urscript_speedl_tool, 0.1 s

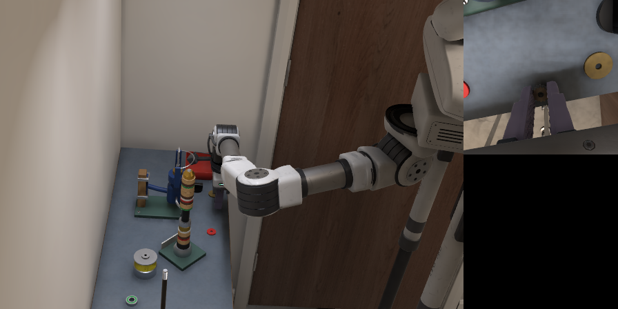R 82 1161 1450, 0 100 0, -3 0 100, 16. Camera 1189, 6 56 82, 99 -10 0

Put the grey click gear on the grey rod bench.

speedl(in_tool([0.001, 0.002, 0.012, 0.00, 0.00, 0.00]), a=5)
rq_move(255)
